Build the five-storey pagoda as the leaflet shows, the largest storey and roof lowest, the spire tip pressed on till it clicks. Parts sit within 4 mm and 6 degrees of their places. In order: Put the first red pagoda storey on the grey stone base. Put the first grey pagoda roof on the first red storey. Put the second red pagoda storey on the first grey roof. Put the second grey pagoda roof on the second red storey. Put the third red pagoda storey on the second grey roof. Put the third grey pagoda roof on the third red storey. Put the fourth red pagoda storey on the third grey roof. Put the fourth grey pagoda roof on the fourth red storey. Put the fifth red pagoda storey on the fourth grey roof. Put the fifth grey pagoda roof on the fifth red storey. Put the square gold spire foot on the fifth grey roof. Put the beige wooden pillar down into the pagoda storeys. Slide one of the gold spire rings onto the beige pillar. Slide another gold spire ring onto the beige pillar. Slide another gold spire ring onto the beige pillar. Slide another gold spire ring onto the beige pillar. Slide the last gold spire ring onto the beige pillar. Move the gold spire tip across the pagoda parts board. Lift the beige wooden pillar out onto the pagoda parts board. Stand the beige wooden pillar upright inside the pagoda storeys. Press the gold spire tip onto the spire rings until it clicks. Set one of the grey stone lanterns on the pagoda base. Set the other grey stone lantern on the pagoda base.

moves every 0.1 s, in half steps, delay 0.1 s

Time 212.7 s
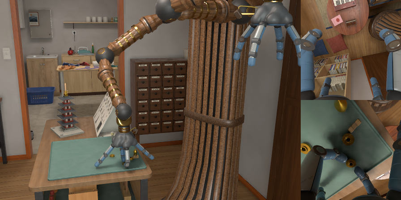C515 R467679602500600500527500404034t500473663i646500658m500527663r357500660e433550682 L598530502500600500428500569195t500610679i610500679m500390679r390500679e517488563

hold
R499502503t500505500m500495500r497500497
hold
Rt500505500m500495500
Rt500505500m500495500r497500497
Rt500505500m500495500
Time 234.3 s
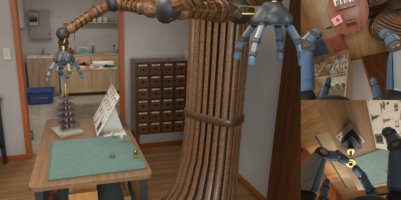C515 R360590728498600502562503422021t500480663i616500677m499520663r384500677e434471781 L598530502500600500428500569195t500610679i610500679m500390679r390500679e517487562

hold
hold
R497504499
R496504498
R494504499
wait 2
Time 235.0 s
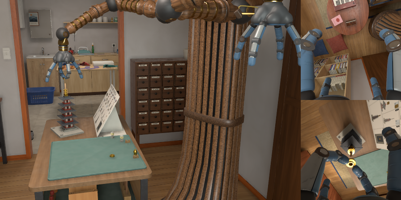C515 R360590728498600502562503422021t500480663i616500677m499520663r384500677e434471781 L598530502500600500428500569195t500610679i610500679m500390679r390500679e517487562

R497504499
R497506499
R497516499499500498500
R496526500m501492494
R496532500499500498500
R496532500499500498500
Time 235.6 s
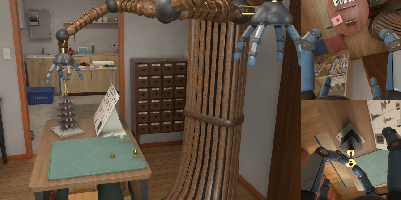C515 R360594727499600501563502422020t500480663i616500677m500520663r384500677e434474781 L598530502500600500428500569195t500610679i610500679m500390679r390500679e517488562

R497530499e494510494
R497532499m498492495e493508493
R497538499
R497544499
R496536500
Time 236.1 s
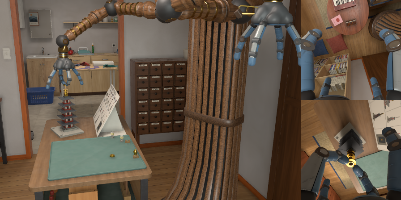C515 R360603727499600501563501422020t500480663i616500677m501520663r384500677e432479780 L598530502500600500428500569195t500610679i610500679m500390679r390500679e517487562

R497526502
R498514501
hold
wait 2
Rt500503498m499496497
Rt500500501m500499500
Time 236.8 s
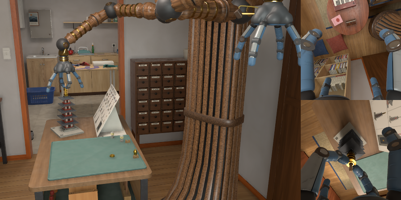C515 R360607727499600501563501422020t500480663i616500677m501520663r384500677e432483780 L598530502500600500428500569195t500610679i610500679m500390679r390500679e517487562

Rt500499500m500501500
Rt500498500m500502500
Rt500497500m500503500
Rt500496500i504500498m500504500r496500498
Rt500495500i516500492m500506500r485500492
Ri517500491m499505500r480500488
Ri516500490m499503500r480500488
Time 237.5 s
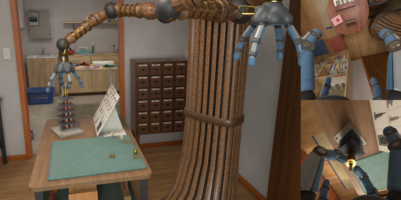C515 R360607727499600501563501422030t500475663i622500674m501524663r379500674e432483780 L598530502500600500428500569195t500610679i610500679m500390679r390500679e517487562

Ri514500490r485500489
R496496500i512500490r491500493
R496482500i508500493r496500496
R499466498e503468501
R500454496i505500496e506456501
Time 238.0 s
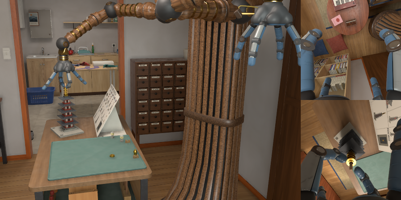C515 R360604728499600501562501422035t500473663i641500662m500527663r359500662e432480780 L598530502500600500428500569195t500610679i610500679m500390679r390500679e517488562

R506454487r495500496
R521470473
R536494456501498497500
R549516439e490488485
R557530429499498498500i502500498e483496477
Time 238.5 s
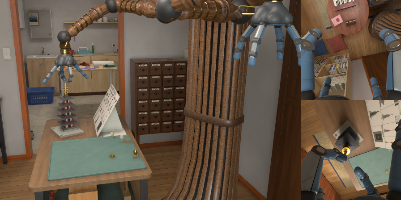C515 R366595722499600501563501422035t500473663i644500659m500527663r355500658e433473780 L598530502500600500428500569195t500610679i610500679m500390679r390500679e517488562

R563538423e482500476
R564540422499498498500
R563544423i503500497
R562546426500498500500e474520462
R562548426500496500500e472524459
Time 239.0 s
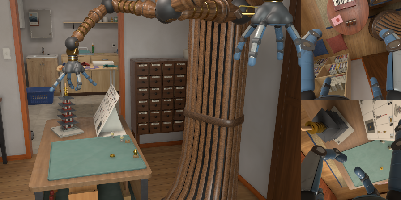C515 R383604701499600501564501423035t500473663i644500660m500527663r354500658e428476773 L598530502500600500428500569195t500610679i610500679m500390679r390500679e517488562

R562550426e472530459
R560552427499498498500e471536454
R560556430499498498500e472542447
R559556428
R559556428
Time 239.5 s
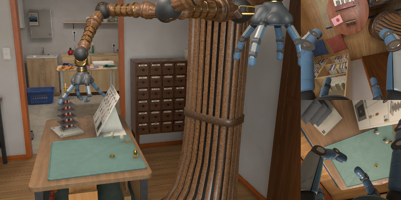C515 R403620678500600501566501425035t500473663i644500660m500527663r354500658e418488757 L598530502500600500428500569195t500610679i610500679m500390679r390500679e517488562

R560556430499498498500
R561558431e481558436
R558560431498498501500e484558432
R558560431498498501500
R557560433500498500500
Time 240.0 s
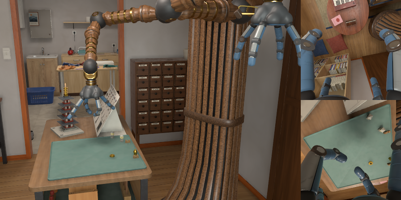C515 R418634660500600500567500425035t500473663i644500660m500527663r354500658e414501743 L598530502500600500428500569195t500610679i610500679m500390679r390500679e517487562

R556560432500498500500
R558560431
R557558433498498501500e506562423
R556556434e510560423
R552552439e515558429
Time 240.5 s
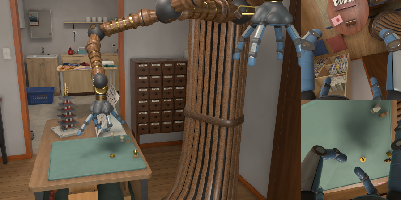C515 R434650641500600501568500427035t500473663i644500660m500527663r354500658e414520724 L598530502500600500428500569195t500610679i610500679m500390679r390500679e517487563

R545548448499498498500e516550438
R537540458e515540448
R529534468
R519528478
R511522488
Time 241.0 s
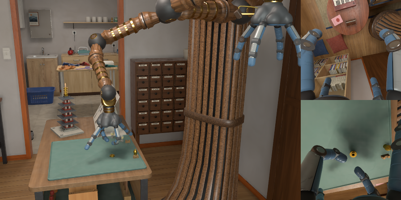C515 R446662627501600501569500427035t500473663i644500660m500527663r354500658e418533709 L598530502500600500428500569195t500610679i610500679m500390679r390500679e517488563

R502512496
R500506500
hold
hold
hold
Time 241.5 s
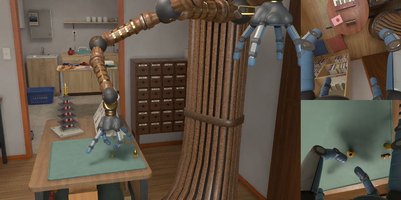C515 R448665625501600500569500427035t500473663i644500660m500527663r354500658e419535706 L598530502500600500428500569195t500610679i610500679m500390679r390500679e517488563

hold
hold
R499500503
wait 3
R498512501
R499526503498498501500
R499540503
